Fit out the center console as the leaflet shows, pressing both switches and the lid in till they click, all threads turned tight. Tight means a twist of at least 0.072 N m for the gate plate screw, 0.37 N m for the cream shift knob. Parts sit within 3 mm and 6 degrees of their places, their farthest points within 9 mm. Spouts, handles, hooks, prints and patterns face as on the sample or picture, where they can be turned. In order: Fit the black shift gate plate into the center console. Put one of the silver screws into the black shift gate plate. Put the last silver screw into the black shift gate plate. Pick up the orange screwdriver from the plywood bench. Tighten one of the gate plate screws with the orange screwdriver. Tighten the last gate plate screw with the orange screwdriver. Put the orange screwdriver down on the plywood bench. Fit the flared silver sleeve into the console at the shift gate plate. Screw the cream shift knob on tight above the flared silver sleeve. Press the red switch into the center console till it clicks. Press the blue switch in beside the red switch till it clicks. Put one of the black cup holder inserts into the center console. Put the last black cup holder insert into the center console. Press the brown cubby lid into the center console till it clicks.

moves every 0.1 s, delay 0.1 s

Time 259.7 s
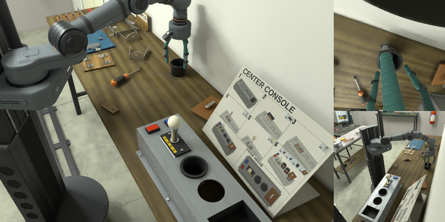C541 R514693563500600500600500498097e471603526

hold
hold
hold
R500494500
R500487498500500500496
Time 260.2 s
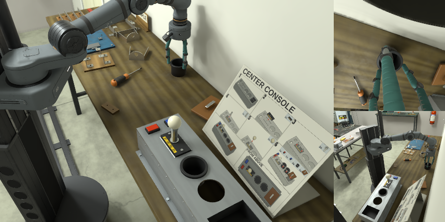C541 R514693563500600500600500498084e471604526

R498478490500499500500
R495470481
R493465472500498500500
R491465466
R490466463499498501500e491466468
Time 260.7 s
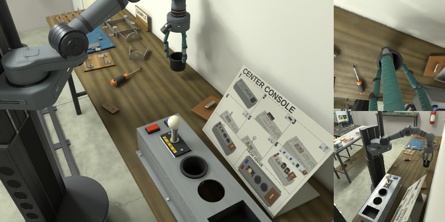C541 R512680556501600501600499500084e469590519

R491466463499498501500
R491465462499498501500
R491466463499497501500
R491469466499497501500
R492473470499498501500
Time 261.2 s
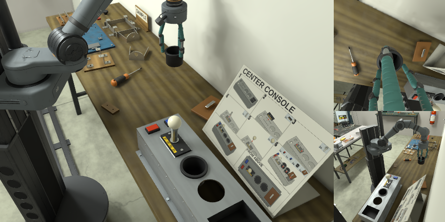C541 R507659534501600501600499505084e462571501

R495480479499498501500
R497488487
R499495494
hold
hold
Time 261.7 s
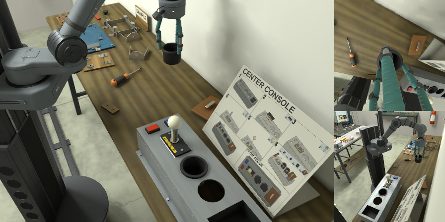C541 R505652525500600500600500507084e458565493

hold
B501497497
B505490489
B512481477
B519471465
R503501496501500501500 B525462454
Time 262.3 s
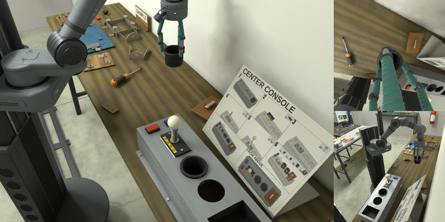C541 R509651517501600499600499503084e461565486

R501500497 B530456446
B536453440
B540452436
B543453435
B544456437
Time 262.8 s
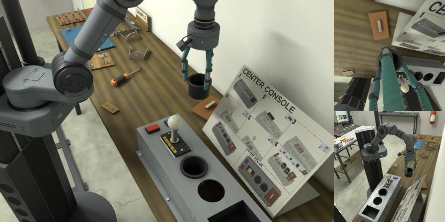C541 R532652460500600500598500482084e477565439

B543461440
B540468447
B535474455
B528482466
B519489477
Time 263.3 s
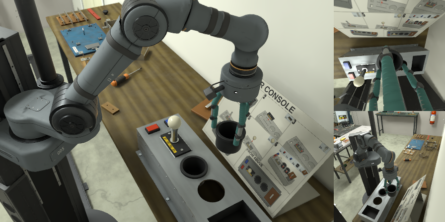C541 R548652399500600501592501462084e490565391

B508494489
hold
hold
hold
hold
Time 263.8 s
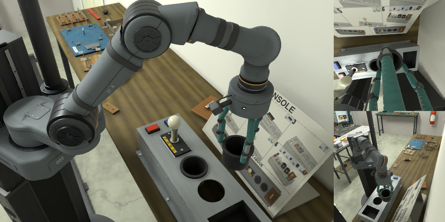C541 R549651388500600500591500458084e492565382

hold
hold
hold
hold
hold
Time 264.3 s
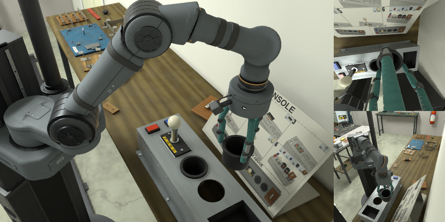C541 R550651388500600500591500458084e492565382

R495503496
R489506492500499500500
R481511485501498500500
R473517478501498500500
R470520476501498500500
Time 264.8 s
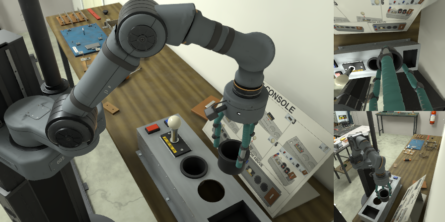C541 R546654386500600500591500459084e489563380

R472521478500497501500
R481518485500497501500
R492513493500497500500
R498507498
hold
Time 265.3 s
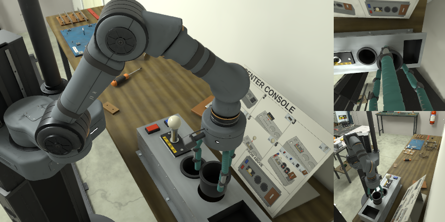C541 R533665375500600501593500464084e482561373

hold
hold
R499503499499500501500
R497506499
R498508499
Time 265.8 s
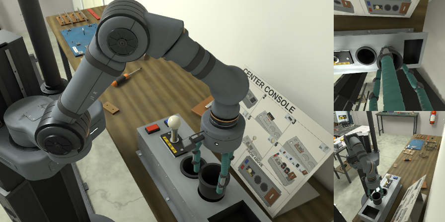C541 R533666374499600500593501464084e483561373

R499509500
R500512500
R500515500
R500518500
R500519500
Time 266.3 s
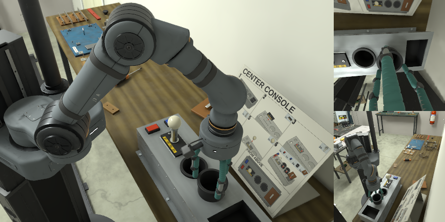C541 R532673374499600500593501464084e485563373

R500519499
R500516499
R500511500
R500506500
hold
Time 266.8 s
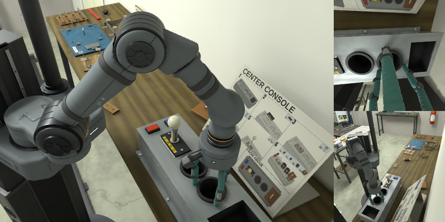C541 R533681374499600500593501464084e490567372

hold
hold
R500500500500500500512
hold
hold
hold
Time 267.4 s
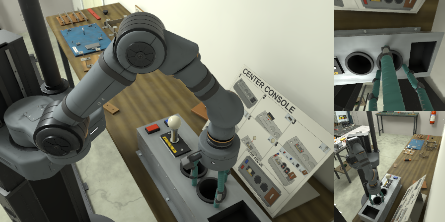C541 R532682374499600500593501464090e490567372

hold
hold
R500494501
R500487503500499500460
R502486517500496500460
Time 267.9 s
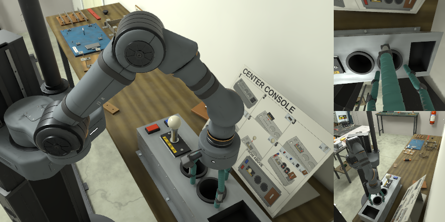C541 R532680374499600500593501464096e489567372

R504488534500493500460
R506491547500493500460
R507492552500495500460
R506493553500495500467
R505494552500495500500
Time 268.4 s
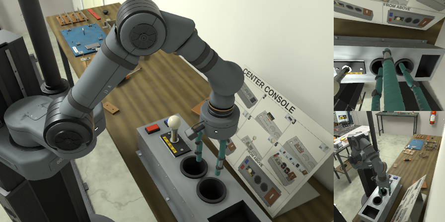C541 R535674396500600500597500474061e489564384

R506494553500495500500
R506493553501494500500
R506494553501493500500
R506494552500494500500
R506494553500494500500
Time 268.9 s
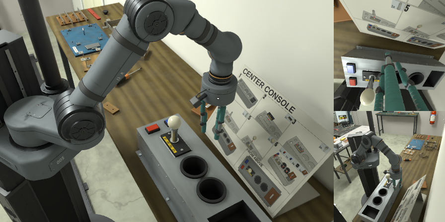C541 R538670425499600500599501485042e492566401

R506494553501494500500
R507493553501493499500
R506493552500493499500
R506494552500494500500
R506495553501494500500
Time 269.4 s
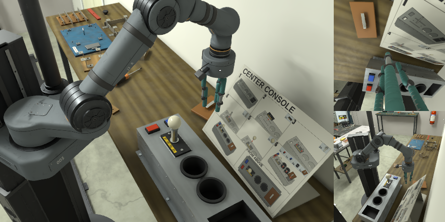C541 R541667454499600500600501498042e495572421

R507497553501493499500
R506500553500493499500
R506510550500492499500
R506521547501491499500
R506533536501491499500
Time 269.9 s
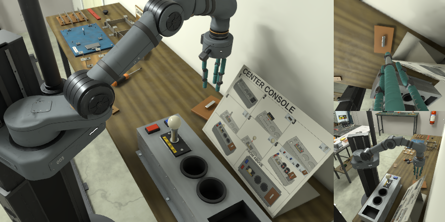C541 R543669483499600500599501512042e499585443

R505542525501492499500
R503546514501493499500
R502544506501493499500
R502533501501495499500
R502520499
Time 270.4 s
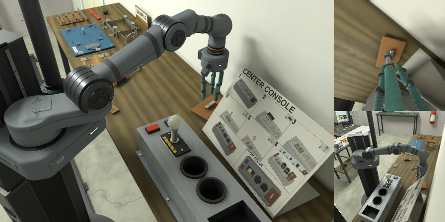C541 R544691493499600500597501526042e502602454

R501508500
R501502500
R500500500500499500500
hold
hold
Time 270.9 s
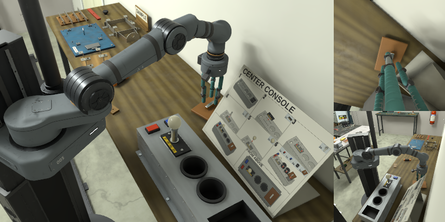C541 R545694493500600500596500527042e502605454

R500504500
R500509500
R500512500
R500512500
R500510500
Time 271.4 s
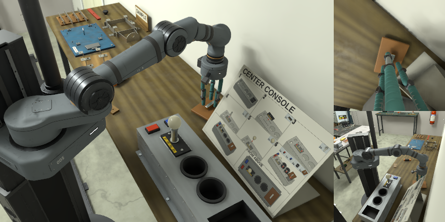C541 R545698493500600500596500527042e503607455

R500508500500501500471
R500505500
R500502500500500499500
hold
R500500500
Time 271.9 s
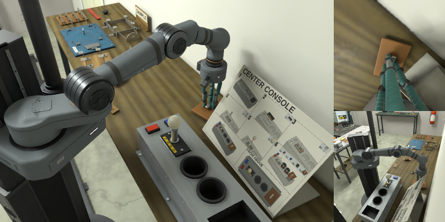C541 R544701493500600500596500527027e503609455

hold
hold
R500493500
R500485500
R500471500
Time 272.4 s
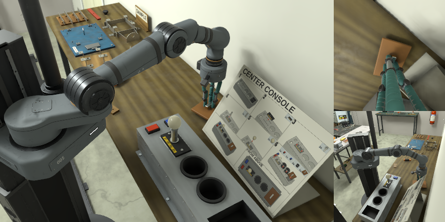C541 R545699493501600500596499527023e503608455

R500459499500501501500
R500450500500502501500
R499447500500502500500
R499446500499502500500
R498446499499502500500
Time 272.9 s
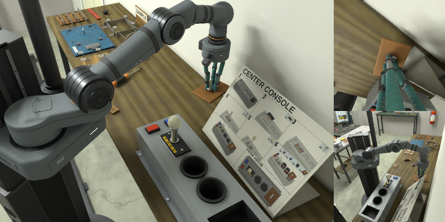C541 R545675493500600501597499524023e501596453

R495447496499502500500
R492448491500503500500
R486453482500503501500
R479459474499502501500
R473470467499502500500
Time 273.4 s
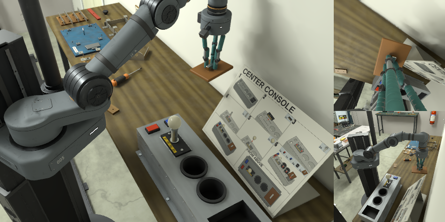C541 R540648487500600500598500520022e496583451

R468480462500503501500
R465489459
R466496457500502501500
R470499455499502501500
R474500453499502501500
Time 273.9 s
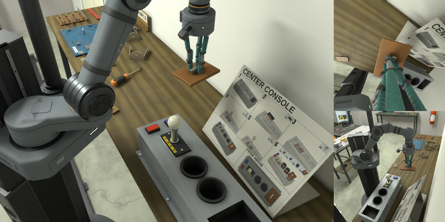C541 R525640468501600501599499516022e480560428

R481500451499502501500
R487500448499502501500
R495500447500502502500
R502500447500502501500
R509500448499502501500
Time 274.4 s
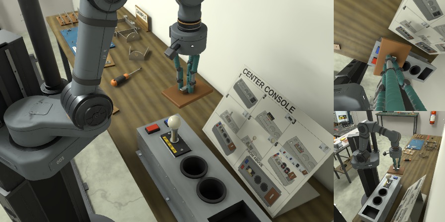C541 R516640438500600501599499512022e469552407

R513500448499502500500
R516500450499502500500
R517500450499502500500
R518500449499502500500
R518500449499502500500
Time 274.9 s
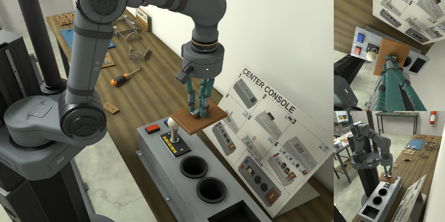C541 R525641409500600500600500509022e470552393

R518500450500502499500
R518500450500502499500
R517499450499502500500
R518500450499502500500
R518503450500502499500
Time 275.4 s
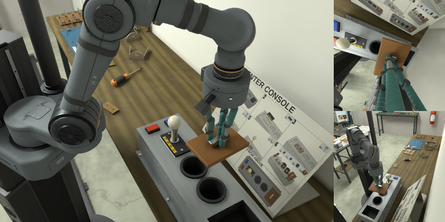C541 R535641382499600500600501505022e476555381

R517508450500502499500
R516517454499503499500
R514526459499503499500
R512537468499502499500
R509544478499502499500
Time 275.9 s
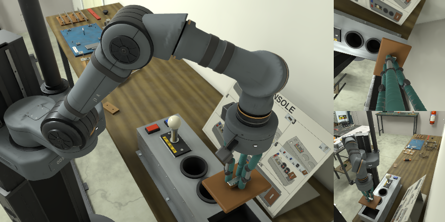C541 R543648358499600501600501501022e486562368

R504546488499502500500
R502543496500502499500
R500532501
R499519502
R499508502
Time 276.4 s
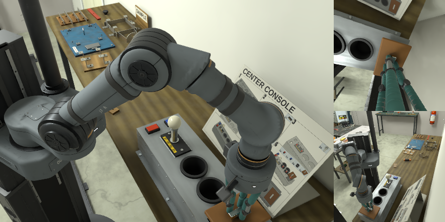C541 R545672351500600500600500498022e494570362

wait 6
R500499501
hold
hold
R500500500
hold
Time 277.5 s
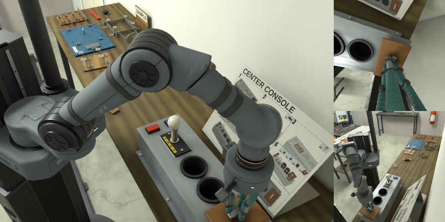C541 R545673352500600500600500498022e494571363

R499503500
R499506500499500500500
R499507500
R500506500
R500506500
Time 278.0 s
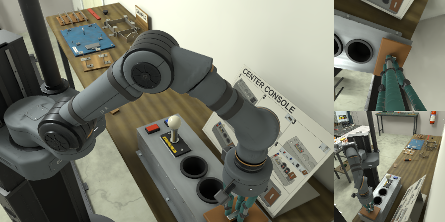C541 R545676352500600499600500498022e495571363

R499507500
R499508500
R500508500
R500510500
R500513500
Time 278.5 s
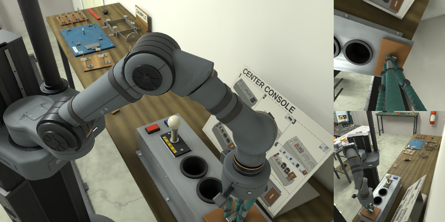C541 R545678352501600499600499498022e496572362

hold
hold
R500510500
R500507500
R500504500
R500501500
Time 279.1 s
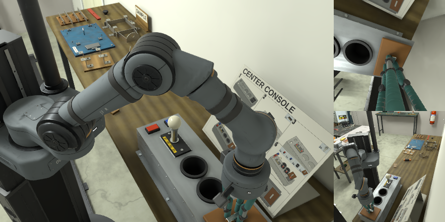C541 R545678352501600499600499498022e496573362

hold
hold
R500500500500500500500
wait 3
R500500500500500500512
hold
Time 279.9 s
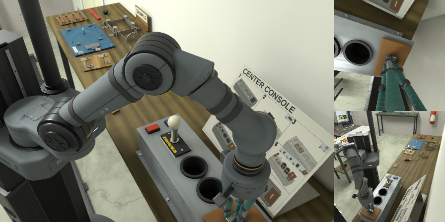C541 R545678352501600499600499498022e496572362

hold
hold
hold
hold
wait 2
R500501499500500501500
